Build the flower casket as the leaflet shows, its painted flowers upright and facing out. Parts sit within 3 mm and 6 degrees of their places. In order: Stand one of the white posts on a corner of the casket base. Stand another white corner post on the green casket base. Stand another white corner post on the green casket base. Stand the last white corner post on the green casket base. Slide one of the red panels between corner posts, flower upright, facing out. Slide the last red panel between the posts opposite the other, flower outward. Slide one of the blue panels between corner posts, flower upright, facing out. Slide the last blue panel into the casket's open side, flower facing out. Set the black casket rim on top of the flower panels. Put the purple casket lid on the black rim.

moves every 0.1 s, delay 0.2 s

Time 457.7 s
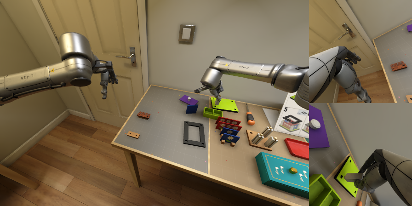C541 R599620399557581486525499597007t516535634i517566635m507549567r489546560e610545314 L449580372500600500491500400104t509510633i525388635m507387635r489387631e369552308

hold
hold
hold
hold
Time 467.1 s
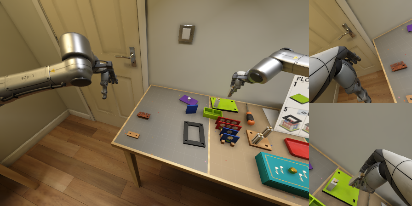C541 R609601404504598517525483595007t516534634i517565635m507549568r489546560e634538289 L449580372500600500491500400104t509510633i525388635m507387635r489387631e369552308

R487514535502499499500t500508498
R493523520t500508498
R498528508t500508498
R501528501t500508497
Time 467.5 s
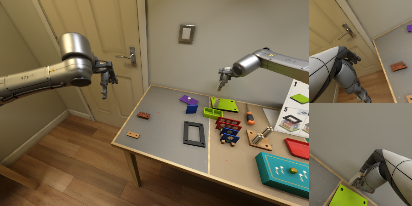C541 R604608417504598517523482596007t516534634i517565635m507549568r489546560e624545302 L449580372500600500491500400104t509510633i525388635m507387635r489387631e369552308

R500526499t500508497
R500524498t500508498
R500518498t500508498
Rt500508498
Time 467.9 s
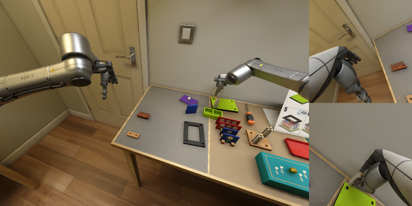C541 R604619418504598518524481595007t516534634i517565635m507549568r489546560e622551304 L449580372500600500491500400104t509510633i525388635m507387635r489387631e368552308

R500500499t500508498
Rt500508498
Rt499508498
R500500499499501500500t499508498
R500501500496504500500t499508498
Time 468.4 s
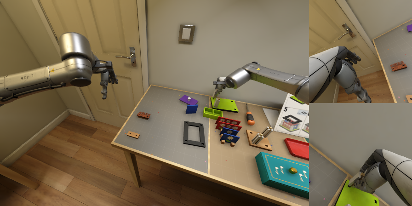C541 R605621418505598518524481595007t516534634i517565635m507549568r489546560e622552304 L449580372500600500491500400104t509510633i525388635m507387635r489387631e368552308

R500502501496505501500t499508498
R500504500498503500500t499508498
R500505499t499508498
R500505498t499508498
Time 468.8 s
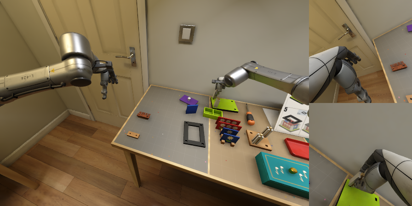C541 R605622418505599514529485595007t516534634i517565635m507549568r489546560e620552306 L449580372500600500491500400104t509510633i525388635m507387635r489387631e369552308

R500504498500500500500t499508498
Rt499508498
Rt499508498
Rt499508498
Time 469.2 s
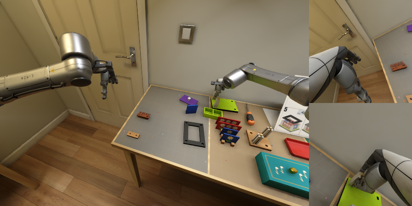C541 R605624418505599514528486595007t516534634i517565635m507549568r489546560e619553306 L449580372500600500491500400104t509510633i525388635m507387635r489387631e368552308

Rt499508498
Rt499508498
Rt499508498
Rt499508498
Rt499508498
Rt499508498
Rt499508498
Rt499508498
Rt499506499i501495499
Rt500502500i500498500
R500500498t500499500i500501500
hold
Rt500499500
Rt500499500i500501500
Rt500497500i500503500
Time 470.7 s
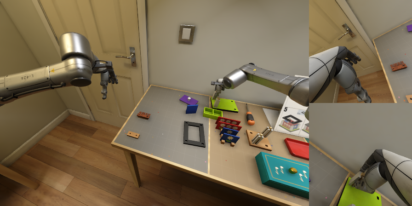C541 R605625418505599514528486595010t516532634i517567635m507549568r489546560e619553306 L449580372500600500491500400104t509510633i525388635m507387635r489387631e368552308

Rt499495500i499507500m500499503r500499503
Rm500499505r500498506
Rt500498500m500499508r500497507
Rm500499507r500499506
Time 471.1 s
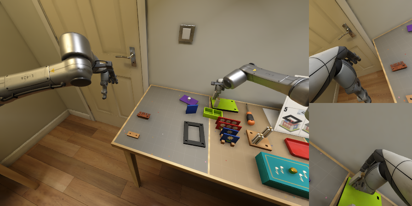C541 R605625418505599514528486595015t515528634i516572635m507548569r489545562e619553306 L449580372500600500491500400104t509510633i525388635m507387635r489387631e368552308

Rm499501504r500500505
R500496499m499500502r500500503
R500485499m500500502
R500472498m500500502r500500501
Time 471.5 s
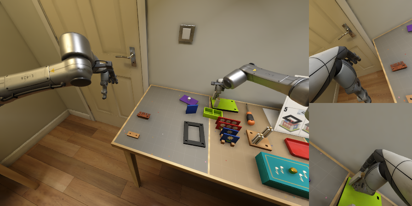C541 R605624418505599514529486595018t515527634i516574635m507547577r489544570e619553306 L449580372500600500491500400104t509510633i525388635m507387635r489387631e368552308

R501460492m500500503
R502456484499500500500
R506468469498501501500
R510485455497501501500
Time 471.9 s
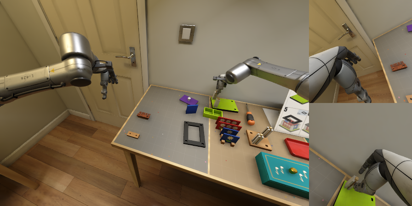C541 R605612416505599514529485595017t515527634i516574636m507547580r489544571e623545302 L449580372500600500491500400104t509510633i525388635m507387635r489387631e368552308

R512495449497501501500
R512499447497501501500e525486466
R512500447497501501500
R512499447497501502500
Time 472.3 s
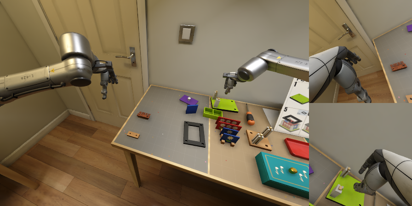C541 R609606398504599511530488595017t515527634i516574635m507546580r489544571e635538288 L449580372500600500491500400104t509510633i525388635m507387635r489387631e368552308

R511500447496501502500
R512500447496501501500
R512500447496501501500
R511500447496501501500
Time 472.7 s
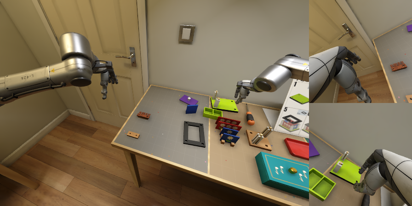C541 R614606373503600507532492594017t515527634i516574635m507547580r489544571e644533270 L449580372500600500491500400104t509510633i525388635m507387635r489387631e368553308

R511500447496501501500
R511500447497501502500
R511501448497501502500
R511505451497501501500
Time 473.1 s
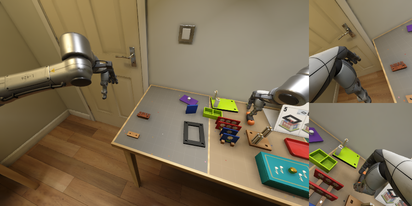C541 R619606353502600504534496594017t515527634i516574635m507547580r489544571e649528251 L449580372500600500491500400104t509510633i525388635m507387635r489387631e368553309

R508515463497500501500
R505524477
R502529489
R500529496
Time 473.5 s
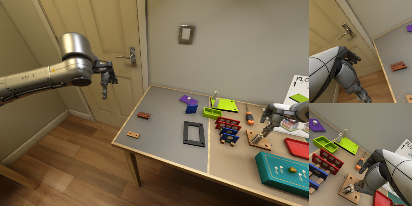C541 R623612335500600501534499594017t515527634i516574635m507547580r489544571e649526239 L449580372500600500491500400104t509510633i525388635m507387635r489387631e369553309

R499525499
R499521499
R500512498
hold
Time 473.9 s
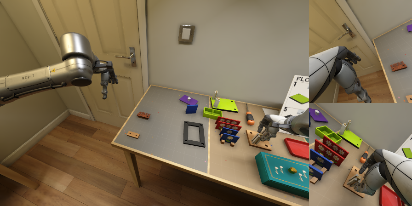C541 R622622334500600500534500594017t515527634i516574635m507547580r489544571e650529242 L449580372500600500491500400104t509510633i525388635m507387635r489387631e368553309

R499499499
hold
hold
hold
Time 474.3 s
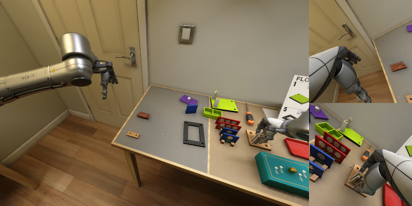C541 R623625333500600500534500594017t515527634i516574635m507546580r489544571e650530243 L449580372500600500491500400104t509510633i525388635m507387635r489387631e368553309

hold
R499498500
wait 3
Rt500503500i500496500
Rt500504500i500495500
Rt500504500i500494500
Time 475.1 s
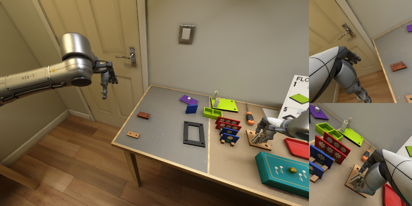C541 R623624334500600500534500594017t515527634i516574636m507546580r489544571e650530243 L449580372500600500491500400104t509510633i525388635m507387635r489387631e368553309

Rt501504500i501494500
Rt501504500i501494500
Ri501494500
Rt500501500i500498499
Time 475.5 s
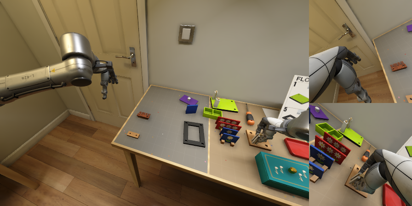C541 R623624334500600500534500594008t516532634i517567636m507547580r489544571e650530243 L449580372500600500491500400104t509510633i525388635m507387635r489387631e368553309

Rt500505499i500494498m500500498r500500498
Rt501509497i501492497m500500496r500500497
Rt501509497r500500497
R499492499t501509498i502491498m500500497r500500497
